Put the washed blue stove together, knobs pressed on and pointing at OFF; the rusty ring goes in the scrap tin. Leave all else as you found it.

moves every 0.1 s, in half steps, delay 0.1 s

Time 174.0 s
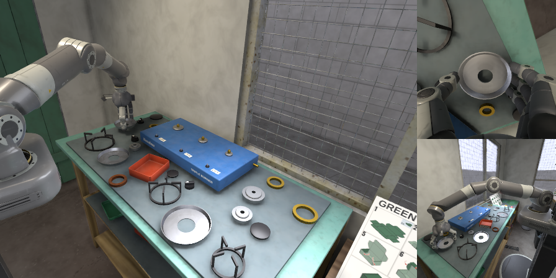C529 R394644561500600502481498598110t500430675i530555678m500563678r470556678e392543467

R558420462
R576444453
R588468447497502501500
R593486443
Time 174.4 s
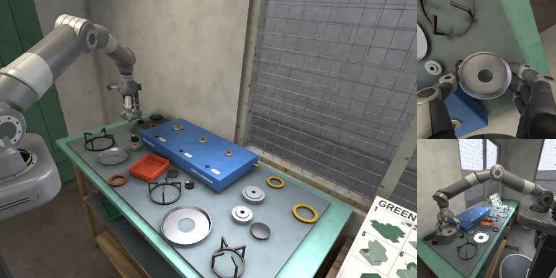C529 R408629552500600502482498598110t500430675i530555678m500563678r470556678e399526460

R596494442500502500500
R594498441500504500500
R595498439
R596498442
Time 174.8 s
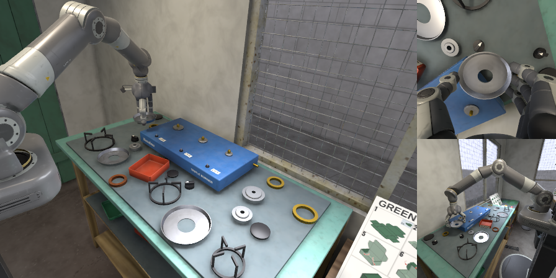C529 R429628539500600502484498599110t500430675i530555678m500563678r470556678e410517452

R595496444498502499500
R594498441
R594498441500502500500
R596498442500502500500
